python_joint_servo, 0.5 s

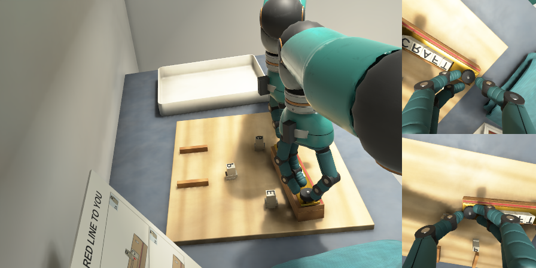R joints 131 56 -93 112 -76 78 152, 451 -77 72, 1 -3 -100, -33 94 -3, 19, tips 0 -18 145, 12 15 146, -12 21 147. L joints 129 58 -89 118 -76 80 -144, 423 80 71, -2 2 -100, -66 75 3, 20, tips 0 19 145, 12 -22 148, -12 -14 146. Torso joints 364. Base. Camera 485 659 526, 15 -85 -51, -99 -10 -11
right.servo_j([2.291, 0.981, -1.622, 1.961, -1.326, 1.363, 2.655])
right.gripper.move(0.019)
right.move_thumb(0.000, -0.018, 0.145)
right.move_index(0.012, 0.015, 0.146)
right.move_middle(-0.012, 0.021, 0.147)
left.servo_j([2.246, 1.010, -1.555, 2.051, -1.332, 1.390, -2.508])
left.gripper.move(0.020)
left.move_thumb(0.000, 0.019, 0.145)
left.move_index(0.012, -0.022, 0.148)
left.move_middle(-0.012, -0.014, 0.146)
torso.move(0.364)
base.move(0.000, 0.000, 0.000)

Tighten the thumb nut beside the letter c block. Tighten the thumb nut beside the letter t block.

right.servo_j([2.228, 1.001, -1.540, 1.962, -1.344, 1.391, 1.683])
right.gripper.move(0.029)
right.move_thumb(0.000, -0.023, 0.145)
right.move_index(0.012, 0.023, 0.146)
right.move_middle(-0.012, 0.023, 0.146)
left.servo_j([2.314, 1.026, -1.627, 2.077, -1.320, 1.316, -1.542])
left.gripper.move(0.030)
left.move_thumb(0.000, 0.023, 0.145)
left.move_index(0.012, -0.024, 0.147)
left.move_middle(-0.012, -0.022, 0.147)
